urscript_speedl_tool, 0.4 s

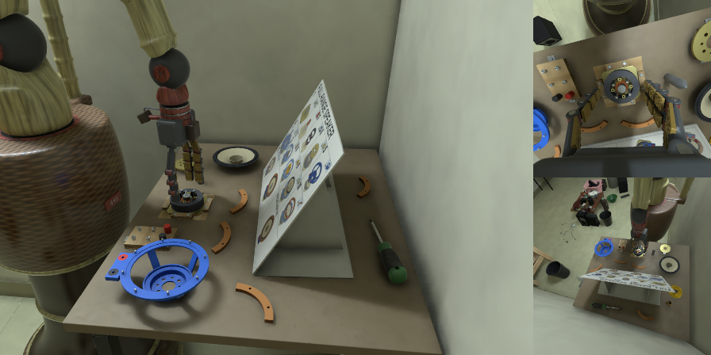R -198 480 812, 0 100 0, 27 0 96, 88. Camera 539, 0 49 87, 100 1 0

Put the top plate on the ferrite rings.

speedl(in_tool([0.064, 0.141, -0.083, 0.00, 0.00, 0.00]), a=5)
rq_move(85)
